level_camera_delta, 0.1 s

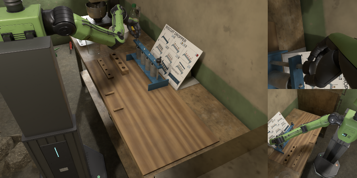R 23 743 1410, 43 81 -40, 54 12 83, 30, tips 15 25 124, 24 72 125, 6 68 125, -10 40 66. Base. Camera 969, 0 66 75, 100 0 0

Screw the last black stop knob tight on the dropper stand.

R500501502513542513496t500504500i500500500m501500500r500500500
